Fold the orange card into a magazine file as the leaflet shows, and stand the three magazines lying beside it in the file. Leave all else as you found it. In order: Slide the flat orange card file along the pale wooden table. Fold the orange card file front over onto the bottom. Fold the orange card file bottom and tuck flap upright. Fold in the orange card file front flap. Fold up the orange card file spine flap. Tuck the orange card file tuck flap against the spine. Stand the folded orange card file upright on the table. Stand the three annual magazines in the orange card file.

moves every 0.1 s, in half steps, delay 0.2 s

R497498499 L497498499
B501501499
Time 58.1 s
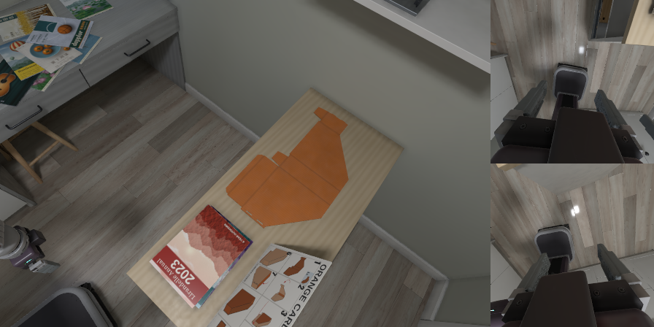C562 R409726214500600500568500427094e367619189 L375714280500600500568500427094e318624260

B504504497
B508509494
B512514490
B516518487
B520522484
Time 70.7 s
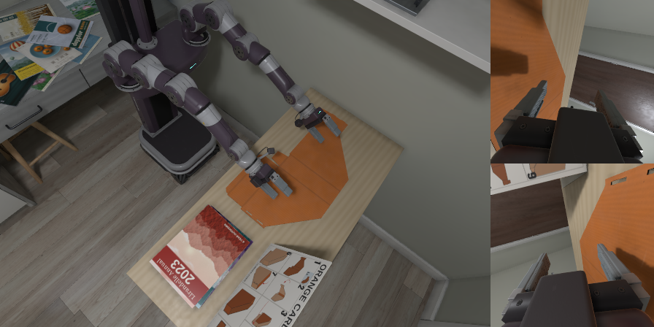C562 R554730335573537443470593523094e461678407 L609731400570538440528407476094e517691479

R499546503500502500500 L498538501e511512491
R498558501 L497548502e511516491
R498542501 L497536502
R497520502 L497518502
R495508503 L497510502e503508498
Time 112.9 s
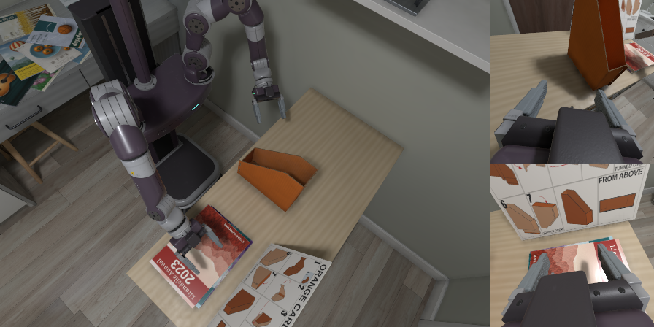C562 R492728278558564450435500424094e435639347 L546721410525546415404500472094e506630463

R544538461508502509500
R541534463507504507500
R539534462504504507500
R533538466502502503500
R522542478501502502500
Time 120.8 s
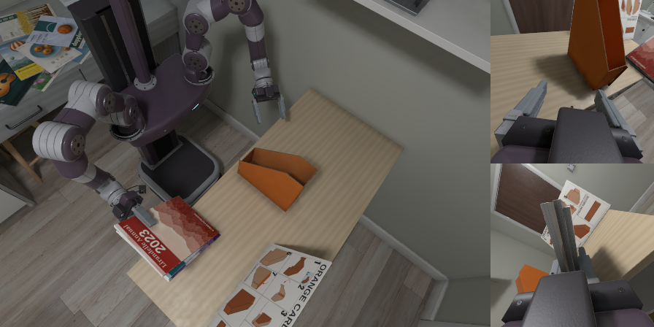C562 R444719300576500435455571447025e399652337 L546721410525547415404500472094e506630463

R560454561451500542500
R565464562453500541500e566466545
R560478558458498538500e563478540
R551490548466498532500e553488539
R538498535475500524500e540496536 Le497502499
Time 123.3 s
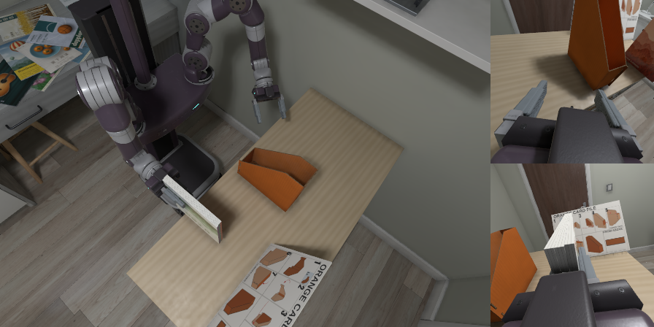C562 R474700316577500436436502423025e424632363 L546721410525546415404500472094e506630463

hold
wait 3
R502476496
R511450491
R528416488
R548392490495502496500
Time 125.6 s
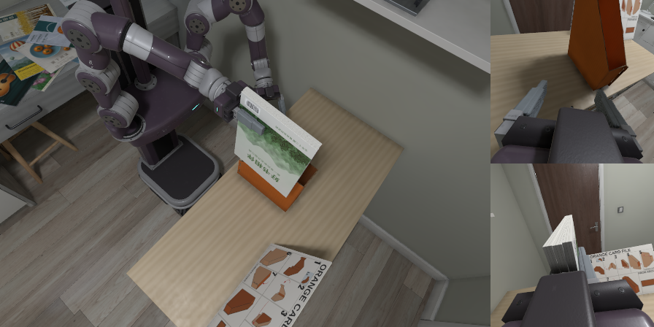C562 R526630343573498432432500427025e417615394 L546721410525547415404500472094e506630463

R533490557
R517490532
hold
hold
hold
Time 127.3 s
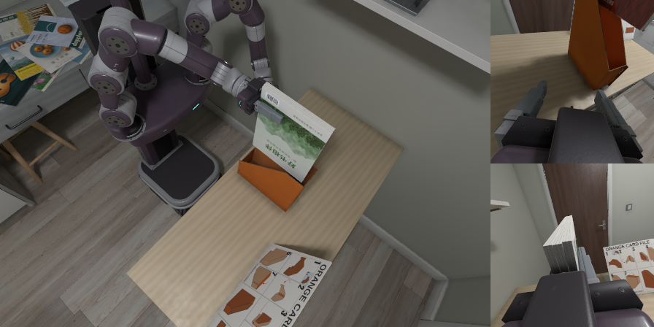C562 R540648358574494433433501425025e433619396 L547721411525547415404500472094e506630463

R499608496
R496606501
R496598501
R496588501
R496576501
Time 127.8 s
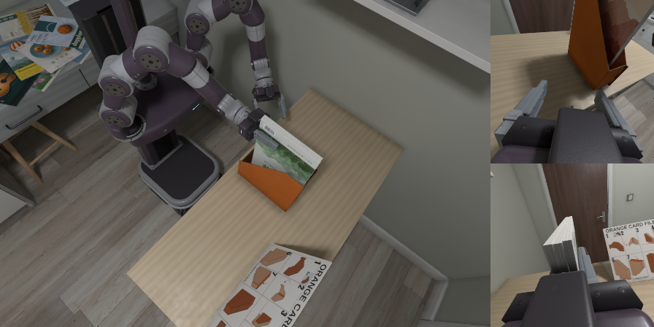C562 R542678356574494433433501426025e450629395 L547721411525546415404500472094e506630463

R496558501
R496542501
R496526501
R496518501
R496506501
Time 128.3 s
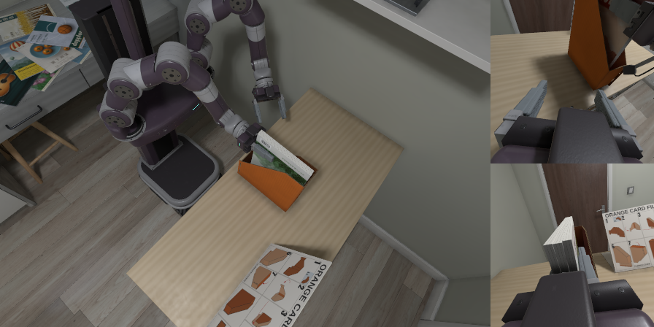C562 R542696356574495433433500426025e462640395 L547721411525546415404500472094e506630463

hold
hold
R496500501500500500515
hold
hold
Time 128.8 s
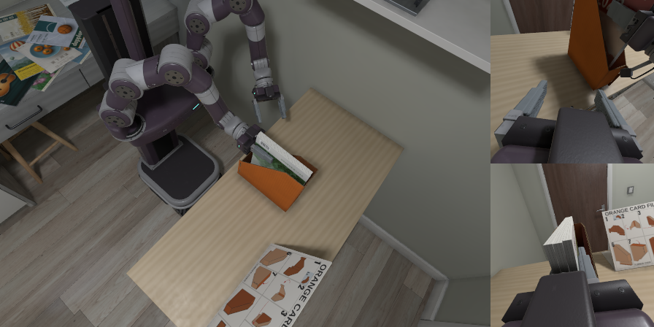C562 R542698356574495433433501426025e463642395 L546721411525546415404500472094e506630463

hold
hold
hold
hold
R491496504
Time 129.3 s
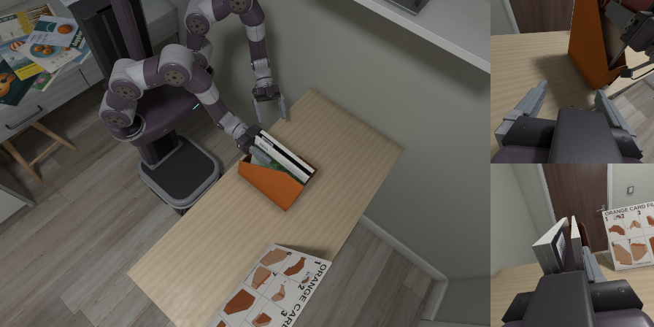C562 R542698356574495433433500426040e463642395 L547721411525546415404500472094e506630463

R482496512
R462494533
R438492555500500500511
R424488567
R419486566499500498529
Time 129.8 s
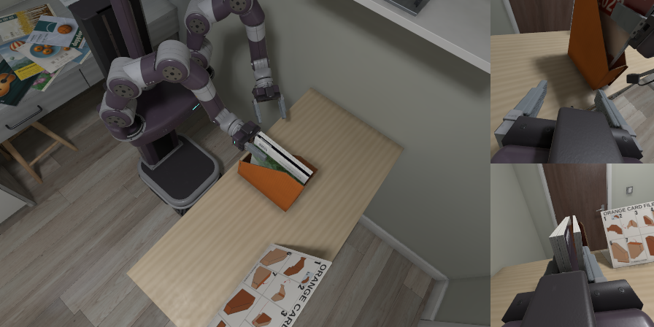C562 R536697361574495433433500426040e461640397 L547721410525546415404500472094e506630463

R422480552
R431474534500502500515
R443472519500502500500
R456476513e472476509 Le498500501
R473484506
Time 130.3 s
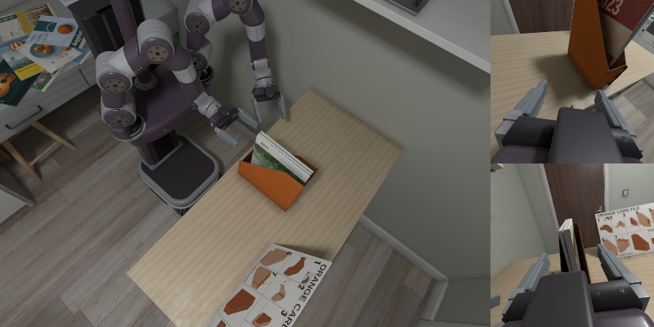C562 R517693374574495433433500426094e450633406 L546721411525546415404500472094e506630463

R489492502
hold
hold
R497498499
hold
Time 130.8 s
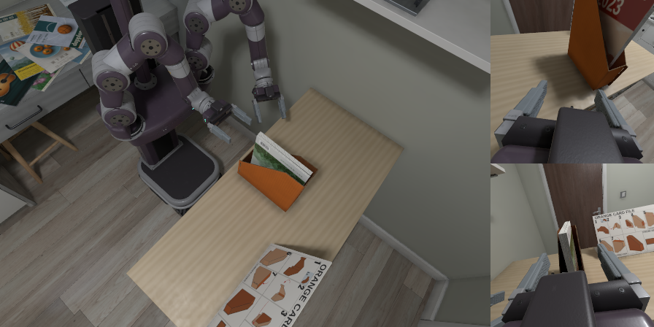C562 R513690375574495433433500426094e445629407 L546721411525546415404500472094e506630463

hold
R494498499
hold
hold
hold
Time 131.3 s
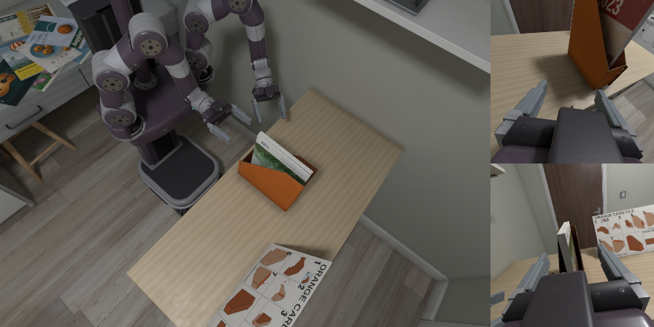C562 R512690375574495433433500426094e445629407 L546721411525546415404500472094e506630463

hold
hold
hold
hold
hold
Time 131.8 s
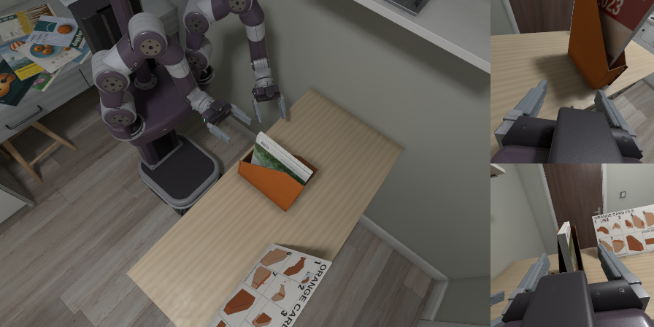C562 R512690375574495433433500426094e445629407 L546721411525546415404500472094e506630463

hold
hold
hold
hold
hold
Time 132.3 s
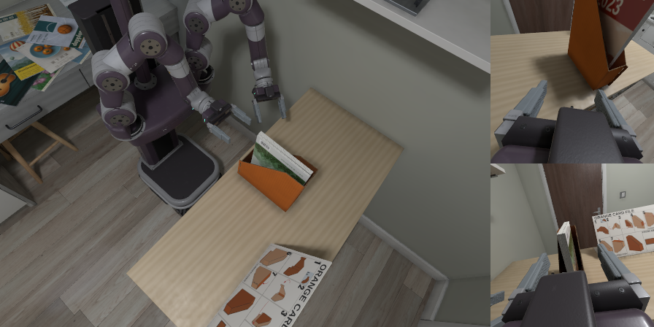C562 R512690375574495433433500426094e445629407 L546721411525546415404500472094e506630463

hold
hold
hold
hold
hold
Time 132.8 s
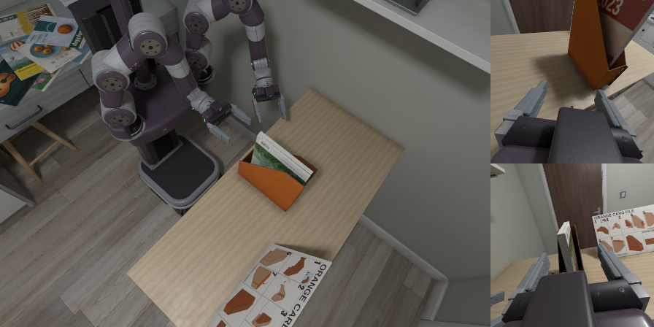C562 R512690375574495433433500426094e445629407 L546721411525546415404500472094e506630463

done
